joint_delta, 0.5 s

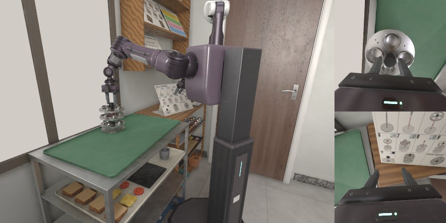R joints 101 47 -104 96 -55 -8 -64, 629 -175 215, 49 20 -85, 37 -93 0, 64. L joints 113 38 -136 59 -72 31 -121, 597 402 198, 0 0 -100, -77 -64 0, 46. Torso joints 754. Base. Camera -596 678 464, 82 -50 -27, -52 -85 1

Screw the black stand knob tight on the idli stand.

R501501500502500499501500 L555516503541459494499534
